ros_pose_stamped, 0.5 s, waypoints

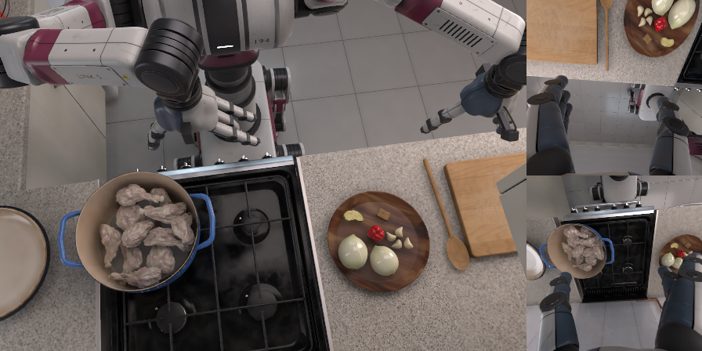R 455 -69 401, 0 0 -100, 0 100 0, 126, tips 0 -75 145, 23 99 133, 0 73 147, -23 99 133. L 442 459 292, 0 0 -100, 0 -100 0, 126, tips 0 75 145, 23 -73 147, 0 -73 147, -23 -73 147. Camera 792 -1 1100, -34 5 -94, 14 99 0
right_pose: {position: {x: 0.4551, y: -0.0693, z: 0.4013}, orientation: {x: 0.001, y: 1.000, z: 0.001, w: 0.001}}
right_gripper: {position: 0.1261}
right_thumb: {thumb_x: 0.0000, thumb_y: -0.0752, thumb_z: 0.1450}
right_index: {index_x: 0.0230, index_y: 0.0986, index_z: 0.1327}
right_middle: {middle_x: 0.0000, middle_y: 0.0733, middle_z: 0.1468}
right_ring: {ring_x: -0.0230, ring_y: 0.0986, ring_z: 0.1327}
left_pose: {position: {x: 0.4422, y: 0.4585, z: 0.2917}, orientation: {x: -1.000, y: 0.001, z: 0.000, w: 0.000}}
left_gripper: {position: 0.1261}
left_thumb: {thumb_x: 0.0000, thumb_y: 0.0752, thumb_z: 0.1450}
left_index: {index_x: 0.0230, index_y: -0.0734, index_z: 0.1467}
left_middle: {middle_x: 0.0000, middle_y: -0.0734, middle_z: 0.1467}
left_ring: {ring_x: -0.0230, ring_y: -0.0734, ring_z: 0.1467}

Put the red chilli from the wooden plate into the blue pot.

right_pose: {position: {x: 0.4704, y: -0.0266, z: 0.3755}, orientation: {x: 0.077, y: 0.996, z: 0.048, w: -0.011}}
right_gripper: {position: 0.0934}
right_thumb: {thumb_x: 0.0000, thumb_y: -0.0575, thumb_z: 0.1445}
right_index: {index_x: 0.0230, index_y: 0.1026, index_z: 0.1288}
right_middle: {middle_x: 0.0000, middle_y: 0.0507, middle_z: 0.1461}
right_ring: {ring_x: -0.0230, ring_y: 0.1026, ring_z: 0.1288}
left_pose: {position: {x: 0.4444, y: 0.4587, z: 0.2735}, orientation: {x: -0.998, y: -0.043, z: -0.015, w: -0.037}}
left_gripper: {position: 0.0930}
left_thumb: {thumb_x: 0.0000, thumb_y: 0.0574, thumb_z: 0.1454}
left_index: {index_x: 0.0230, index_y: -0.0508, index_z: 0.1469}
left_middle: {middle_x: 0.0000, middle_y: -0.0508, middle_z: 0.1469}
left_ring: {ring_x: -0.0230, ring_y: -0.0508, ring_z: 0.1469}
